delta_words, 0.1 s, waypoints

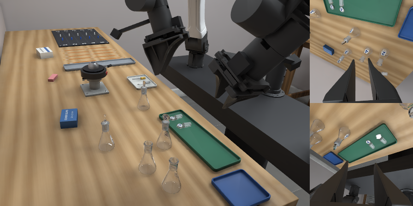R 23 247 656, 34 89 -31, 35 19 92, 48. L 152 237 470, -51 83 22, 48 49 -72, 24. Camera 417, 2 47 88, 100 -4 0

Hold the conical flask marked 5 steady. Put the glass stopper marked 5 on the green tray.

R left 5 down 5 near 10 cw 2 tipright 3 close 3 L left 4 down 6 away 4 tipnear 4 cw 6 tipleft 3
